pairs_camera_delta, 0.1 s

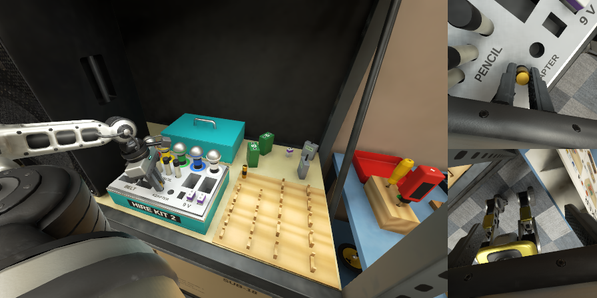R 276 154 89, 0 81 58, 73 40 -56, 110. L -206 114 549, 26 78 57, 6 58 -82, 18. Base. Head 43 35. Camera 1343, 0 -81 -58

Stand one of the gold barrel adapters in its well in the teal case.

R: position x=+0 y=+0 z=+0 | L: position x=+0 y=+2 z=+1 rotation rx=+0.1 ry=+0.0 rz=+0.0 grip=-18 | base forward=+0 left=+0 turn_left=+0.0
